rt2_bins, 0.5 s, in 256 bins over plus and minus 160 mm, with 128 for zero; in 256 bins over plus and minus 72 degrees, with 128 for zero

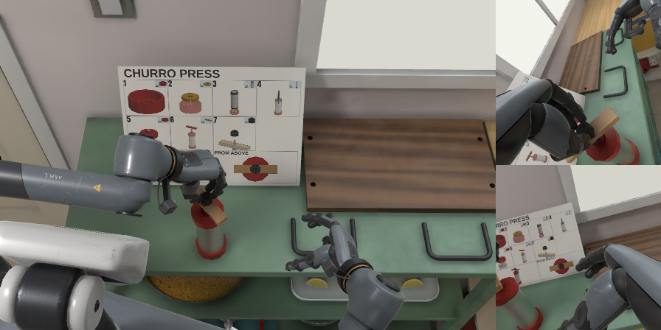R 443 -147 202, 6 76 -65, 100 -9 -1, 88, tips 17 -5 123, 28 99 125, 6 99 125, -13 40 66. L 467 61 239, 0 1 -100, -76 65 0, 15, tips 17 -32 123, 25 -64 124, 6 -63 124, -13 -41 63. Base. Camera -59 -193 1223, 52 17 -84, 31 -95 0

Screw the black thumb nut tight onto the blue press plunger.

0 128 128 128 128 128 128 21 128 128 128 128 128 128 128 128 128 128 128 128 130 129 129 128 129 43 255 128 128 128 128 128 128 128 128 128 128 128 128 128 128 128
